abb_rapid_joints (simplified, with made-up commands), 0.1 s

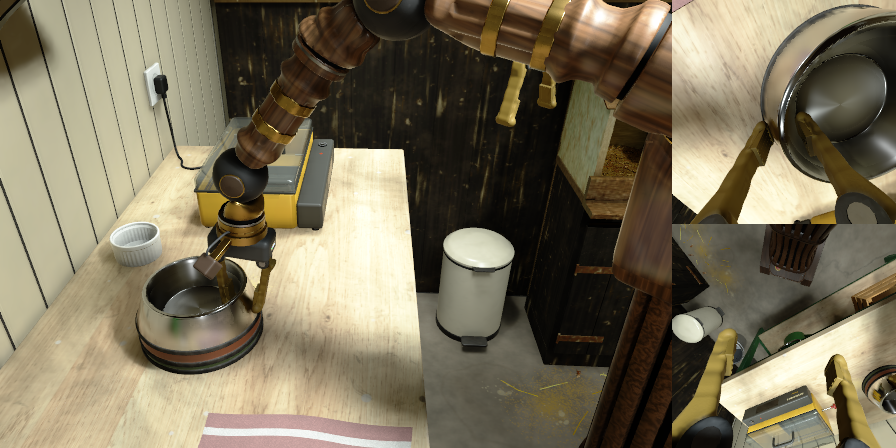R joints 130 6 61 107 126 61 -99, 365 15 295, 0 0 -100, 0 100 0, 100. L joints 108 18 -17 73 19 -31 -89, 514 472 71, 7 5 -100, 77 63 9, 27. Torso joints 555. Camera -68 787 600, 65 -55 -53, -66 -75 -1
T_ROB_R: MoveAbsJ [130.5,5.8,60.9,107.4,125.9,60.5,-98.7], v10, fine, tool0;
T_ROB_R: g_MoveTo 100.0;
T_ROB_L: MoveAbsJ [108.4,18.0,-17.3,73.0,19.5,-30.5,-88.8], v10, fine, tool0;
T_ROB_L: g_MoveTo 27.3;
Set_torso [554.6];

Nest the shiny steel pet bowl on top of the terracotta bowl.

T_ROB_R: MoveAbsJ [130.5,5.8,60.8,107.5,125.9,60.5,-98.7], v10, fine, tool0;
T_ROB_L: MoveAbsJ [107.6,18.4,-16.7,72.8,19.2,-29.6,-89.7], v40, fine, tool0;
T_ROB_L: g_MoveTo 0.0;
